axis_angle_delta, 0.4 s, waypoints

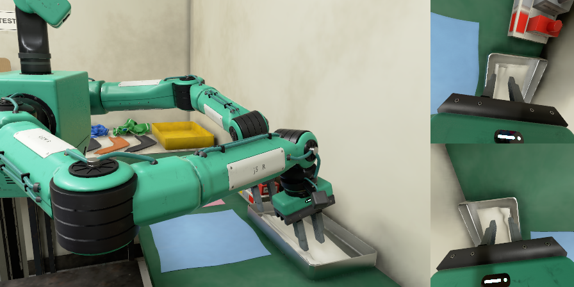R 689 -365 58, 29 6 -96, -93 -22 -29, 28. L 644 -177 56, 29 7 -96, 93 22 30, 28. Base. Camera 409 -997 428, 12 96 -25, 99 -11 2

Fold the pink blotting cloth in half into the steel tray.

right position: -0.2 0.0 3.7; rotation: -0.13 0.99 -0.02 2.9; gripper: 4.0
left position: -0.2 0.0 3.7; rotation: -0.22 0.97 -0.01 3.1; gripper: 4.0
base: 0.0 0.0 0.0
